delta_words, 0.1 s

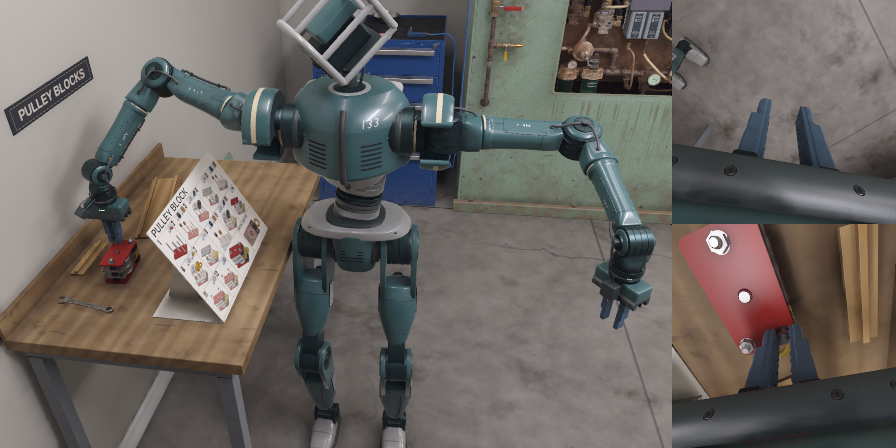R -654 953 1388, 0 100 0, -98 0 19, 12. L 578 941 996, 0 100 0, 46 0 -89, 26. Base. Camera 1042, -2 56 83, 100 4 0

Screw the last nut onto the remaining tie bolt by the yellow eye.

R down 2 cw 17 open 15 L right 0 B500500500
